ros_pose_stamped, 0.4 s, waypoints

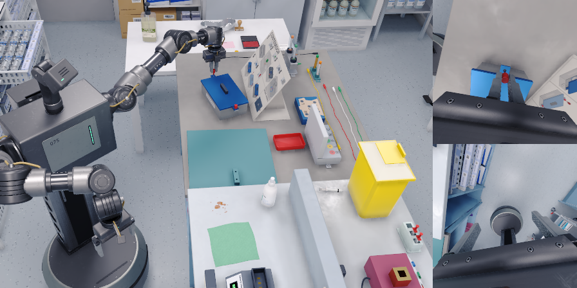R 555 -100 253, 0 0 -100, 0 -100 0, 110. L -61 897 117, 0 0 -100, 32 95 0, 14. Base. Camera 1319 -423 1532, -49 49 -72, 68 74 4
right_pose: {position: {x: 0.5552, y: -0.0995, z: 0.2529}, orientation: {x: 1.000, y: 0.000, z: 0.000, w: 0.000}}
right_gripper: {position: 0.1100}
left_pose: {position: {x: -0.0610, y: 0.8972, z: 0.1173}, orientation: {x: 0.163, y: 0.987, z: 0.001, w: 0.001}}
left_gripper: {position: 0.0143}
base: {forward: 0.0000, left: 0.0000, turn_left: 0.000}

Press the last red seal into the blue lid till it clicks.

right_pose: {position: {x: 0.5553, y: -0.0997, z: 0.2529}, orientation: {x: 1.000, y: 0.000, z: 0.000, w: 0.000}}
left_pose: {position: {x: -0.0619, y: 0.8968, z: 0.1076}, orientation: {x: 0.161, y: 0.987, z: 0.002, w: 0.001}}
left_gripper: {position: 0.0003}
